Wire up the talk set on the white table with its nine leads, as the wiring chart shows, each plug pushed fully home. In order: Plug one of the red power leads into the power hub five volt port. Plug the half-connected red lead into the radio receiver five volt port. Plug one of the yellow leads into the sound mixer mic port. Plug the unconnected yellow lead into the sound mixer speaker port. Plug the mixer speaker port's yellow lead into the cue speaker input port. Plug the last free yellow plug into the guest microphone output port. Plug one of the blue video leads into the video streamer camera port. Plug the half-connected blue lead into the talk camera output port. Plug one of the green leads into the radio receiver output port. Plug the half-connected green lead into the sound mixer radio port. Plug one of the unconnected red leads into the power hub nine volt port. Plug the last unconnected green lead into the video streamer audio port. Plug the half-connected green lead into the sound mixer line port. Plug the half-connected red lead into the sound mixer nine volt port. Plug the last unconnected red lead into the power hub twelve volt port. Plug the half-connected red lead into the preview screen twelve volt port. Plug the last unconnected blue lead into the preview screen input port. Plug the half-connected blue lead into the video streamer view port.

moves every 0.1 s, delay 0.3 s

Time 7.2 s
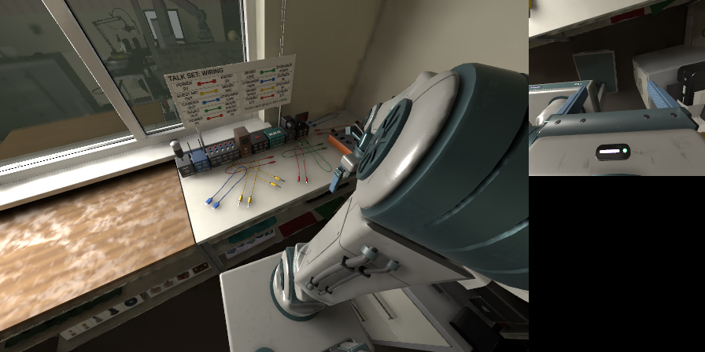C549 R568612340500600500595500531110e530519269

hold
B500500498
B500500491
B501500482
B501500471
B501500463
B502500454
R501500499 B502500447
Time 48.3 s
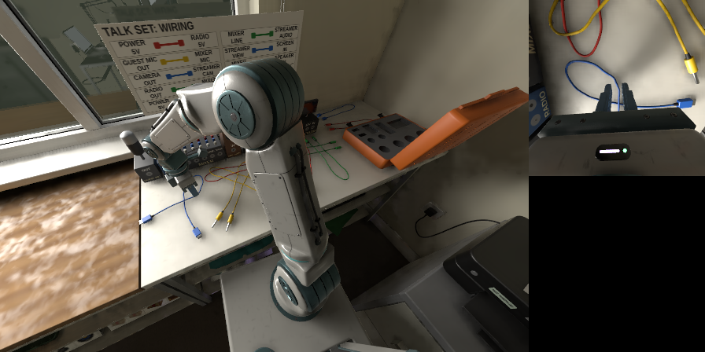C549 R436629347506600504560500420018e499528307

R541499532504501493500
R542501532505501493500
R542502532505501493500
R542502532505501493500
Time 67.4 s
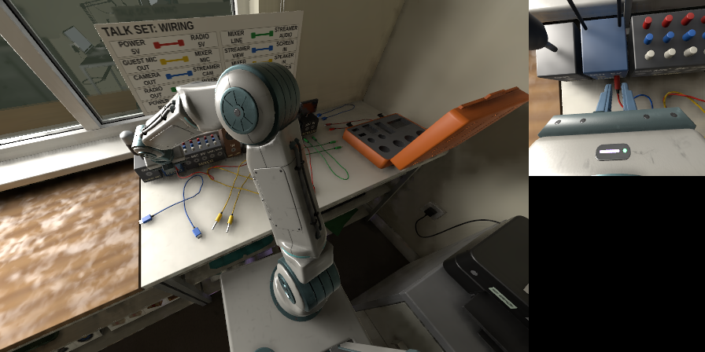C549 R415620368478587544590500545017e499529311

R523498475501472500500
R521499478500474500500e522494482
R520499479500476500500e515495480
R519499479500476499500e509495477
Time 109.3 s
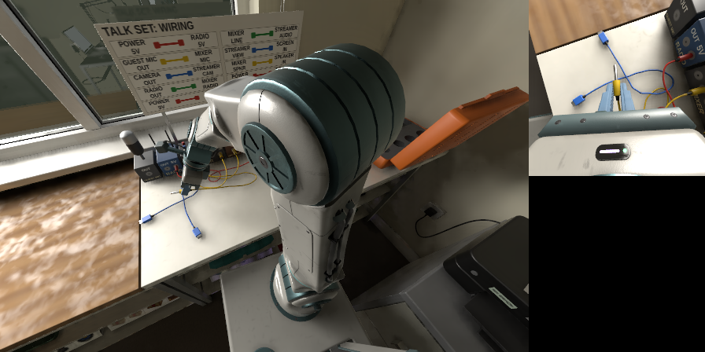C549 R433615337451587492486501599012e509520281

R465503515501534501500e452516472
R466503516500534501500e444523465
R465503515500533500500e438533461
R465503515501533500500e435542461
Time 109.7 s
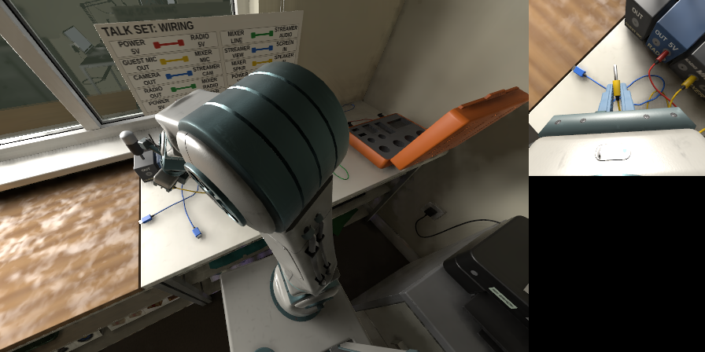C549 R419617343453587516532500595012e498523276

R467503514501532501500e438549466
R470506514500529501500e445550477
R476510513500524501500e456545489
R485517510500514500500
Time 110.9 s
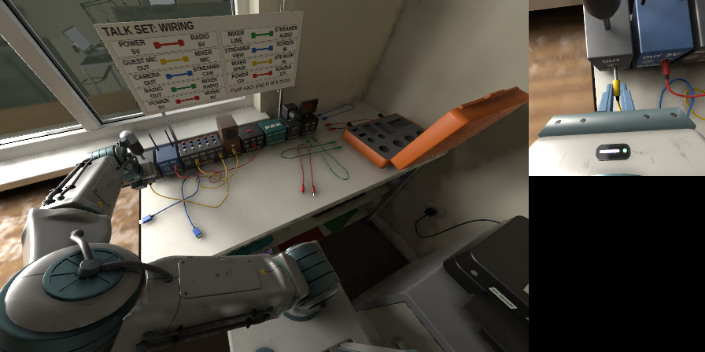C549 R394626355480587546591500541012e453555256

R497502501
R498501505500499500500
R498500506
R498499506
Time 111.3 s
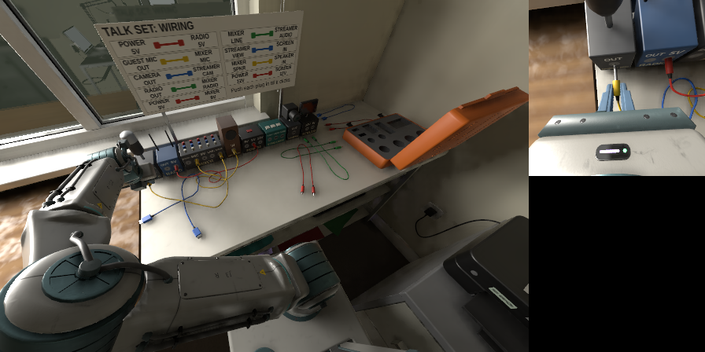C549 R393627354479587546591500541012e453555255

R497499506
R498499506
R498499506
R497499507
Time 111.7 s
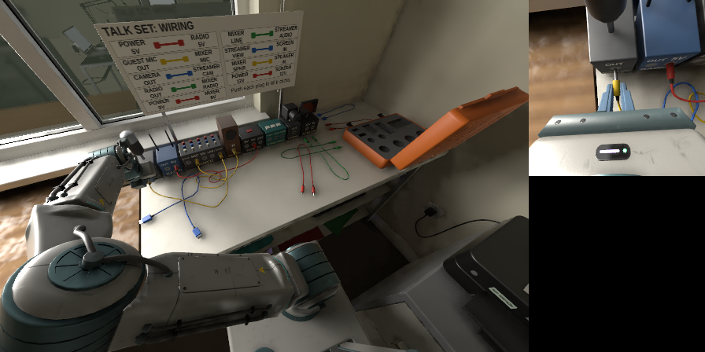C549 R392627356479587545591500542012e452555257

R497499507
R497499506
R497499507
R496499508
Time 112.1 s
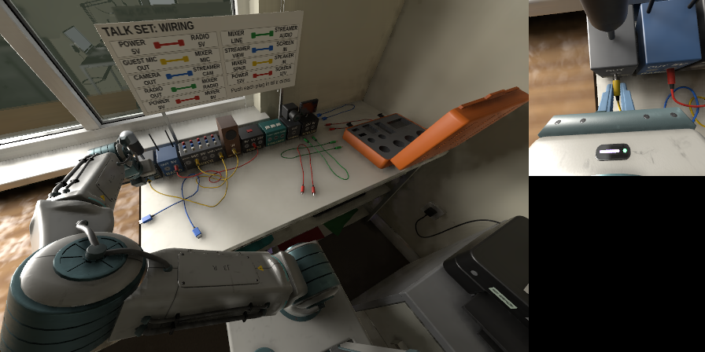C549 R391627358479587545591500542012e451556260

R496500509
R496499509
R496499509
R497499508
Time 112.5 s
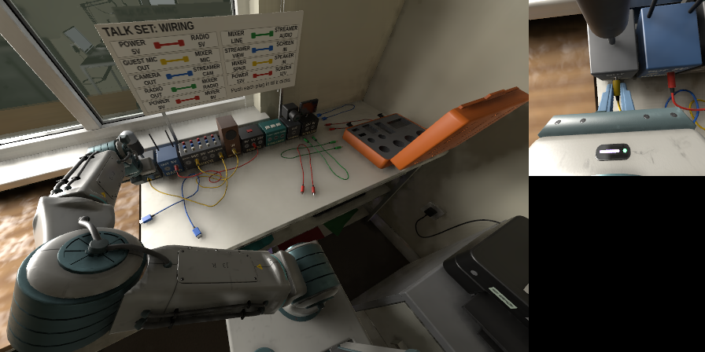C549 R390627360479587544591500542012e450557261

R498499505
R499499503
R499499502
hold
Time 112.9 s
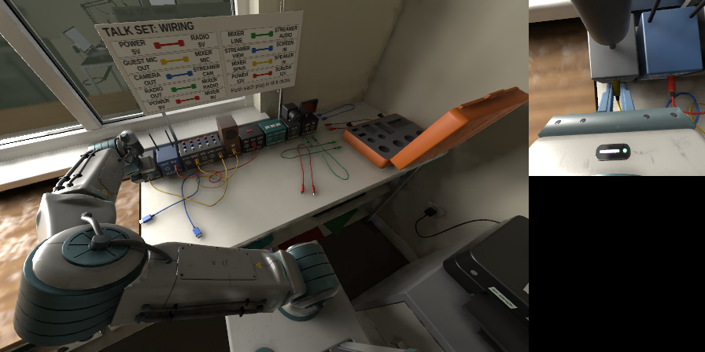C549 R389627362479587544591500542012e449558263

hold
R500500500500500500500
hold
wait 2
R500500501500500500515
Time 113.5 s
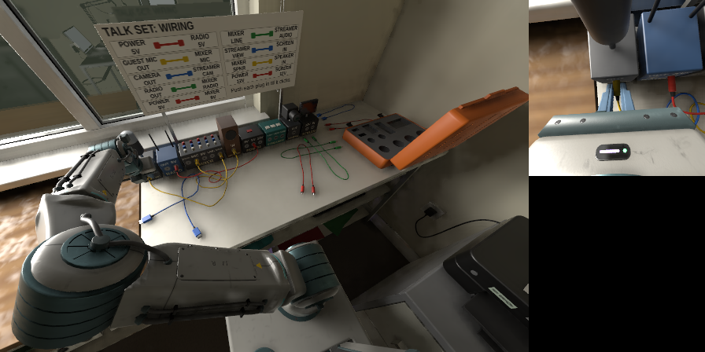C549 R389627361479587544591500542012e449557263

R500500501500500500507
hold
hold
hold
hold
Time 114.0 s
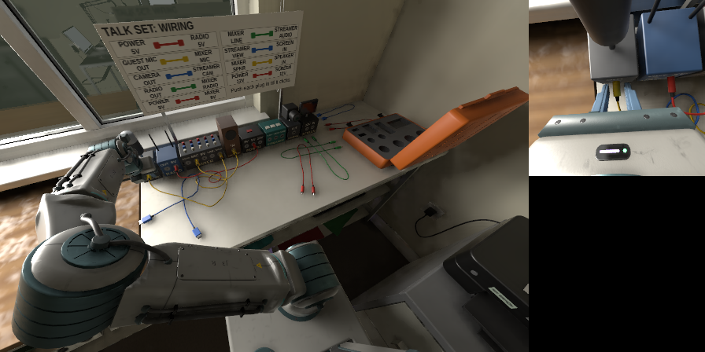C549 R389627361479587544591500542022e449557263

R501499499
R503490495
R506480489500499501500
R508477482500491501500
R508482478500481500500
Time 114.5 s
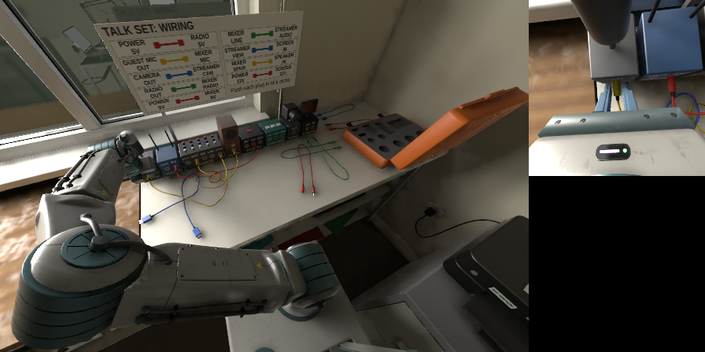C549 R390627361479587544591500542019e449557262

R507490478500474499500
R507497478501471499500
R506501479501470500500
R506502479500470500500
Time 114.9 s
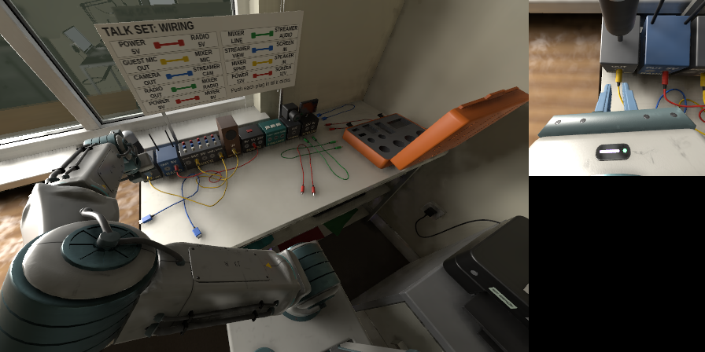C549 R392618353471587540582501557019e457549259

R505501480500470500500
R505501479500469499500
R506500479500469500500e517489517
R506501479500469500500e507496508
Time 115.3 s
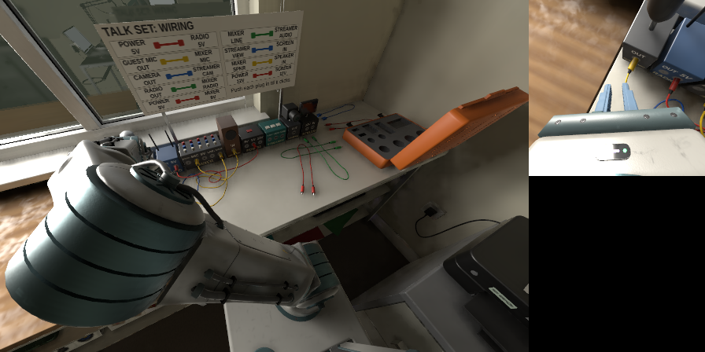C549 R395618345457587526551500586019e472535266

R505502479500469500500e501500504
R505502479500469499500e498501504
R506501480500470500500e495502504
R505500479500470500500e493504503
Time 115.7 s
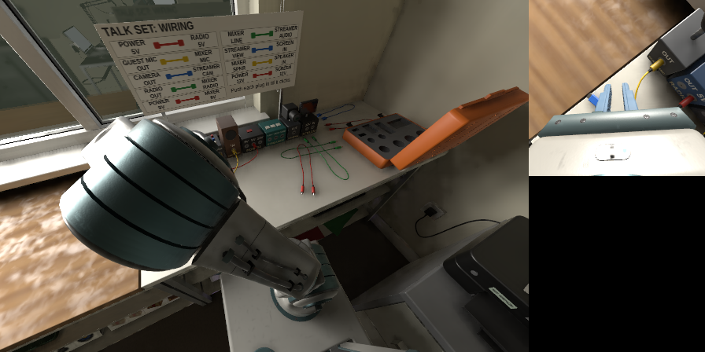C549 R397619336450586505510500600019e479530273

R505501480500470500500e491505504
R505501481500471500500e488507502
R504501484499476500500e489506501
R504501488500482500500
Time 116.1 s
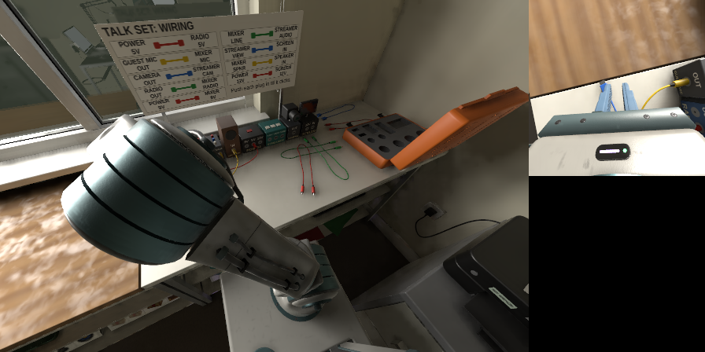C549 R399619328452586484467499594019e478531275

R502500494500490500500
hold
hold
hold
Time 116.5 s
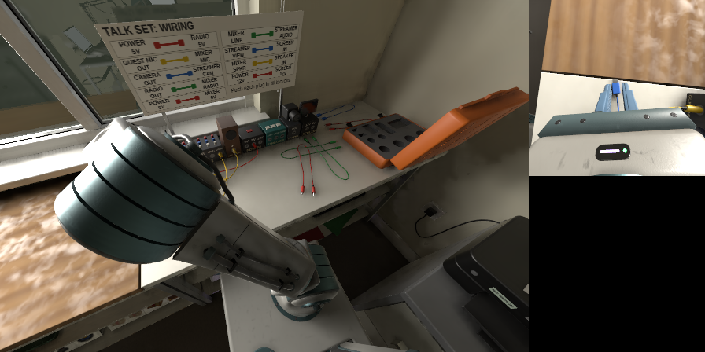C549 R401620322459586470440499580019e475533275

R500510499500501499508
R500521499e487509496
R500530499500501499500e480514493
R500530499500502500500
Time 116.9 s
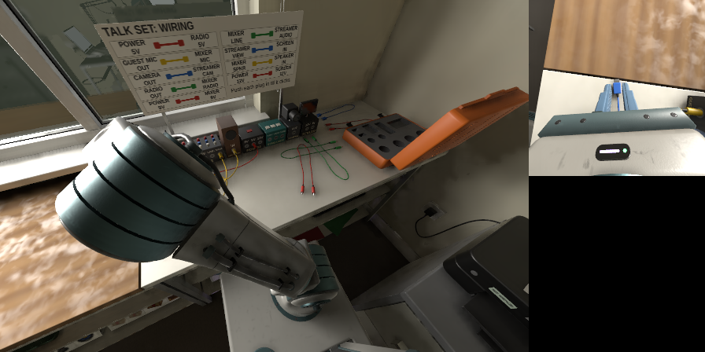C549 R401620322460586470439499579020e474533276

R501525499
R501518500
R501510500
hold
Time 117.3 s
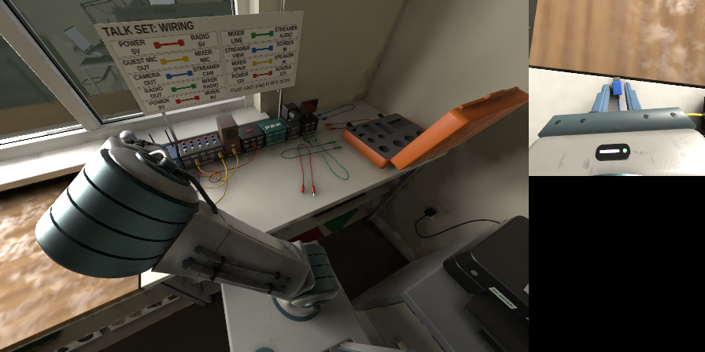C549 R401631321460587470441500580027e468537274

hold
R500500500500500500473
hold
hold
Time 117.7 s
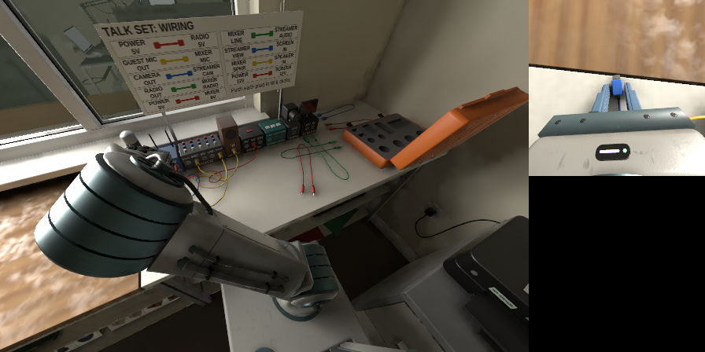C549 R401635321460587471441500581027e466539274

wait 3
R500497500
R500486500
R500472500
R500457501
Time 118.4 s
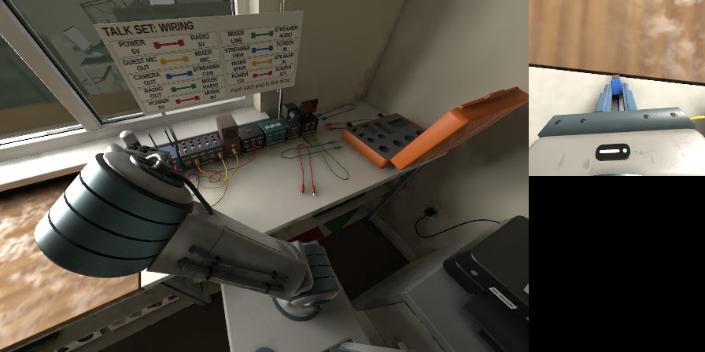C549 R401635321460587471441500581018e466539274

R500447501
R500441500
R503444500500501499500
R514458500501506497500
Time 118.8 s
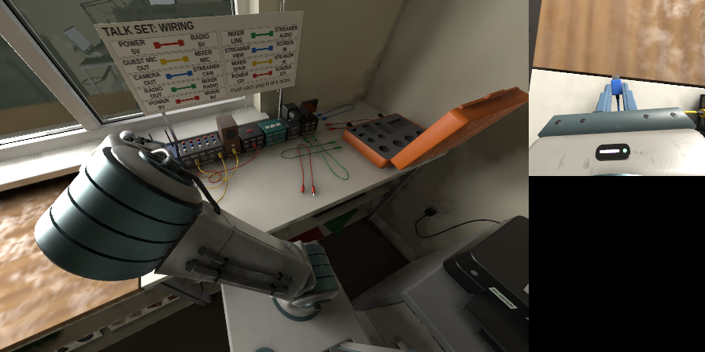C549 R401625321460587471441500581018e470536273

R527476499503512495500e536482491
R536500497504516493500e538483489
R539519497504517491500e533488489
R539531497503517490500e525493488
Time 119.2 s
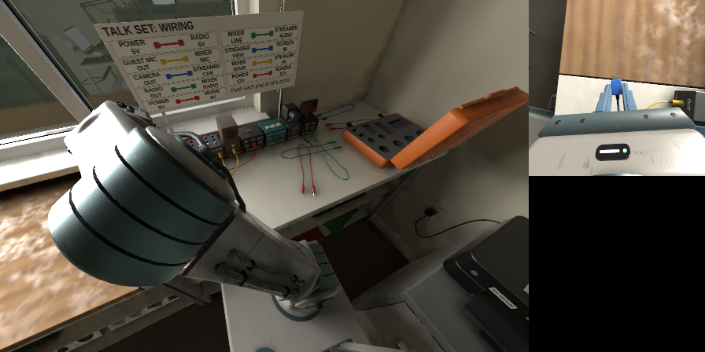C549 R403603321461588473444500583018e481530271

R541532498503518490500e520495487
R542529499503518491500e516496485
R543525500502518492500e512498483
R544520503501519493500e508501480
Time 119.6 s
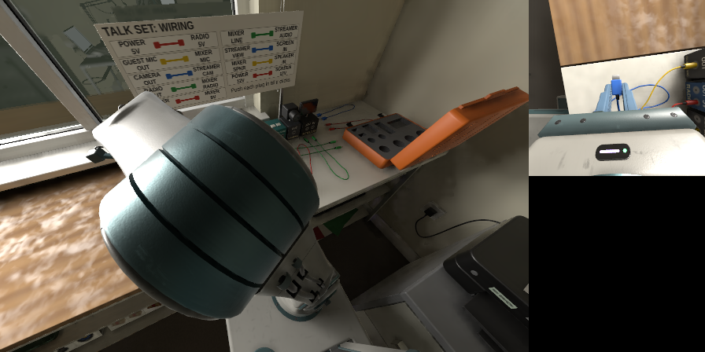C549 R418608320466593486465501593018e494524267

R545515506501520494500e510501482
R546508508500520496500e517498488
R547504510500520497500e520497491
R548500512500520498500e520498490
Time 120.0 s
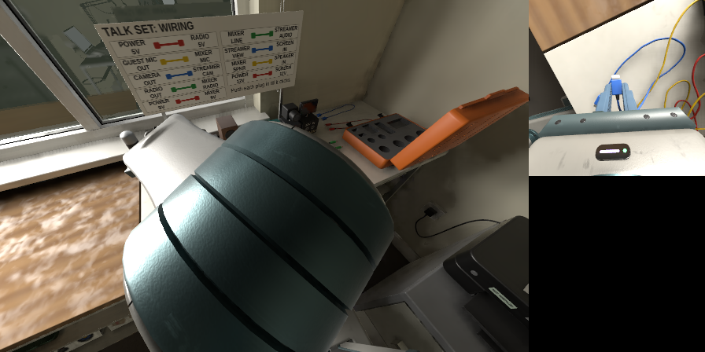C549 R436618321474597497490500600018e500523260

R548497514500520499500e518499489
R549496518499519499500e512500492
R549496523499519500500e509499499
R546497530498516500500e509496513
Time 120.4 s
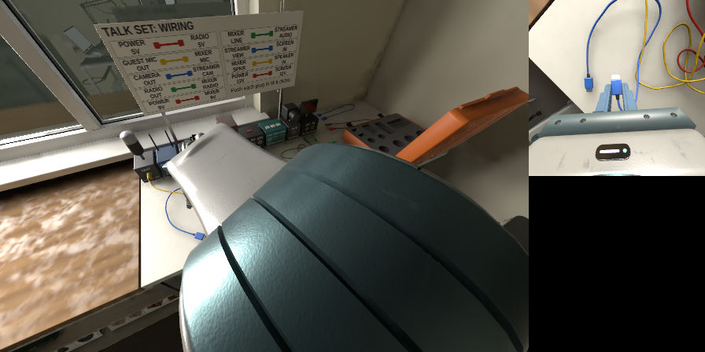C549 R455620325478597504519500598018e508522255

R544497536497513501500
R539499543496510501500
R534499546495507502500
R531500549495504503500
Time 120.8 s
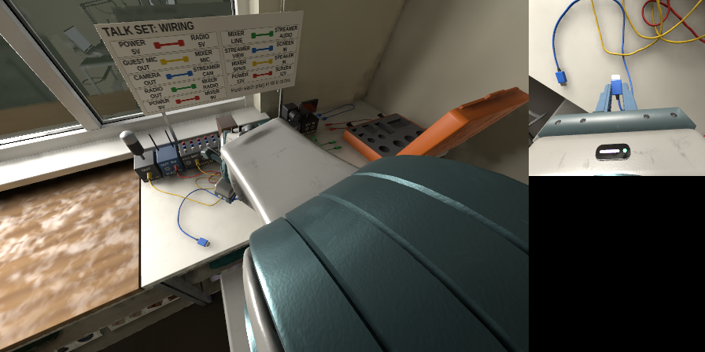C549 R474619334479597508544502590018e513522256

R529500551495502503500
R528501552497503504500
R527501551498506504500
R528500550501509504500
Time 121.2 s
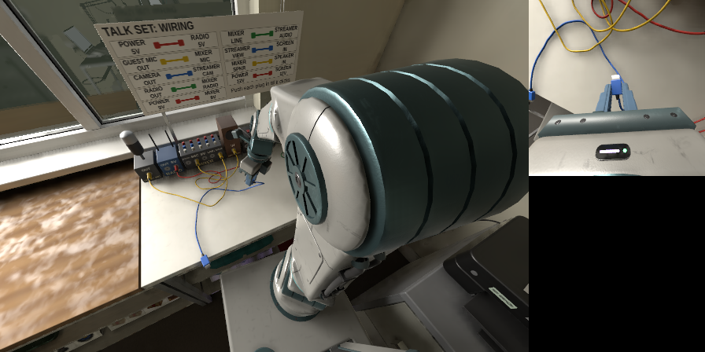C549 R489618352477597503553510584018e519519275

R528500550503511503500
R527500550506513503500
R526501550509516503500
R526500548511517502500
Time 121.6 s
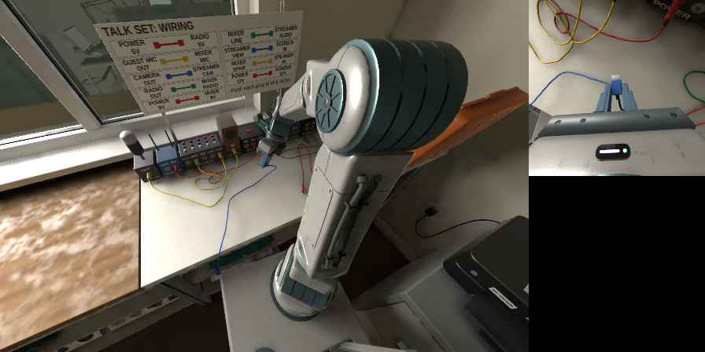C549 R501618373471596502558516580018e528521295

R525500546511518502500
R525500546511518501500
R524501545512518500500
R522503542511516499500
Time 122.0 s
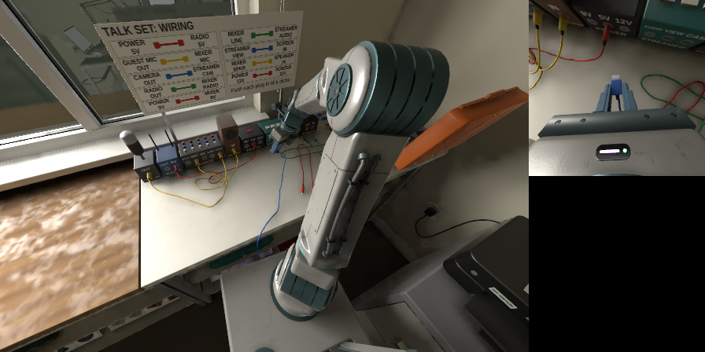C549 R512619393470594518573511567018e534524305

R518507536509513499500
R510514525506508500500
R503518514503504500500
R499513505
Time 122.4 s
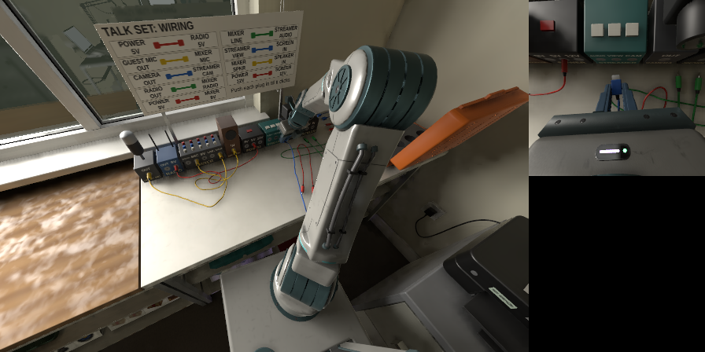C549 R522619412476589538587503549018e537526312

hold
hold
hold
hold
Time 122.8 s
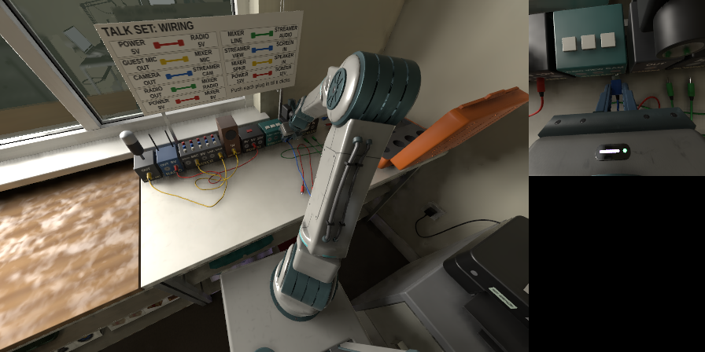C549 R524625419479587545591500542018e538529317

hold
hold
hold
hold
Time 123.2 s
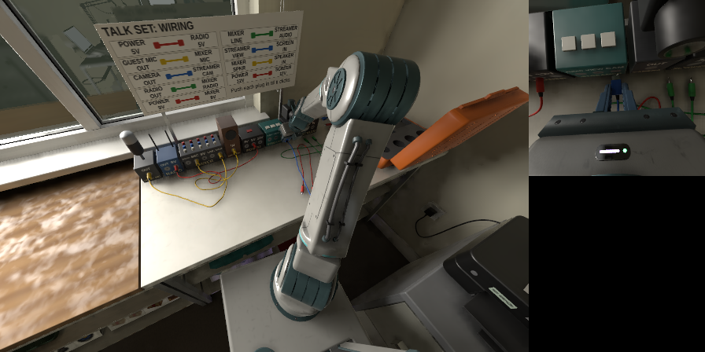C549 R524625419479587545591500542018e538529317

hold
hold
hold
hold
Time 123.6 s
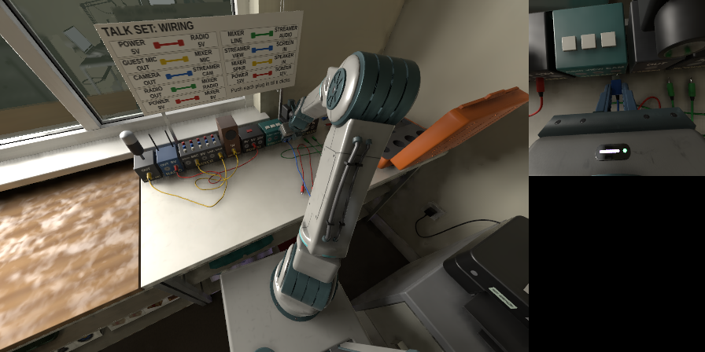C549 R524625419479587545591500542018e538529317

hold
hold
hold
hold
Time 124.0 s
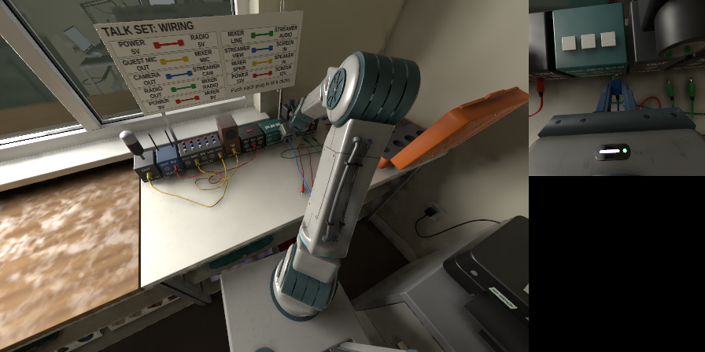C549 R524625419479587545591500542018e538529317

hold
hold
hold
hold
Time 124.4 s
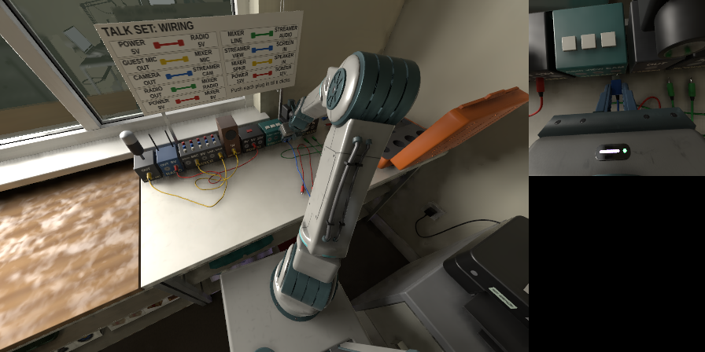C549 R524625419479587545591500542018e538529317

hold
hold
hold
hold
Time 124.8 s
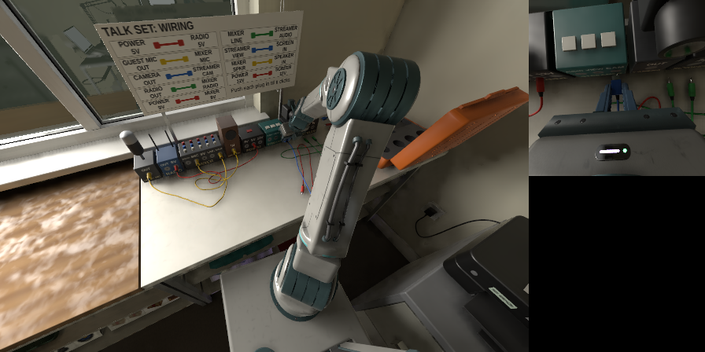C549 R524625419479587545591500542018e538529317

hold
hold
hold
hold
